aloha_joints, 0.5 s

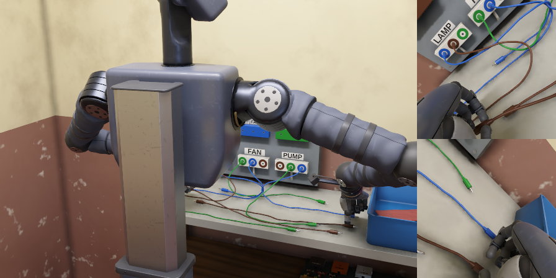R joints -27 73 -9 119 18 -43 56, 396 -401 21, 3 -9 -100, 100 -2 3, 8, tips 17 31 106, 18 63 108, 6 43 74, -10 40 66, -22 39 60. L joints 43 44 -85 129 8 -87 79, 398 128 48, 3 8 -100, -100 7 -3, 0, tips 17 -37 105, 19 -57 107, 7 -44 63, -10 -43 56, -22 -42 51. Torso joints 761. Base. Camera -971 -456 673, 90 34 -28, 35 -94 -2
[0.748, 0.771, -1.481, 2.258, 0.133, -1.519, 1.386, 0.00, 0.017, -0.037, 0.105, 0.019, -0.057, 0.107, 0.007, -0.044, 0.063, -0.010, -0.043, 0.056, -0.022, -0.042, 0.051, -0.475, 1.269, -0.159, 2.085, 0.320, -0.747, 0.975, 0.08, 0.017, 0.031, 0.106, 0.018, 0.063, 0.108, 0.006, 0.043, 0.074, -0.010, 0.040, 0.066, -0.022, 0.039, 0.060, 0.761, 0.000, 0.000, 0.000]

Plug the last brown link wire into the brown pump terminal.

[0.748, 0.770, -1.481, 2.257, 0.133, -1.519, 1.386, 0.00, 0.021, -0.057, 0.092, 0.024, -0.036, 0.092, 0.007, -0.045, 0.063, -0.011, -0.043, 0.056, -0.021, -0.042, 0.051, -0.405, 1.161, -0.233, 2.020, 0.264, -0.749, 0.935, 0.08, 0.017, 0.031, 0.106, 0.017, 0.063, 0.108, 0.006, 0.043, 0.073, -0.010, 0.040, 0.066, -0.021, 0.039, 0.059, 0.761, 0.000, 0.000, 0.000]
